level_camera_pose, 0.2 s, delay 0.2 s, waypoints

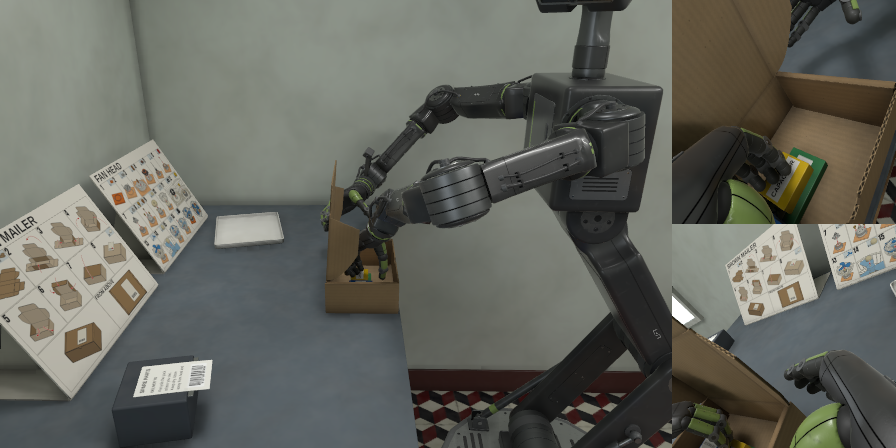R 24 487 1297, 13 33 -93, -99 7 -11, 96, tips 15 -12 123, 21 106 124, 4 106 126, -12 107 122, -28 101 104. L 71 552 1112, 14 98 12, 77 -4 -63, 50, tips 15 -14 124, 21 -79 125, 4 -79 124, -13 -79 121, -27 -81 109. Base. Camera 605, -1 36 93, 100 2 0
R506622574513533407401507489096t500500500i500500500m500500500r500500500l500500500 L518638528514598512577496437050t500500500i500500500m500500500r500500500l500500500 B500500500

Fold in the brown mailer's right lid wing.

R514624572500533406400502500096i500500501m500499500l499503498 L520643527520597509577490437060t500499500m501481504r498498501 B500500501
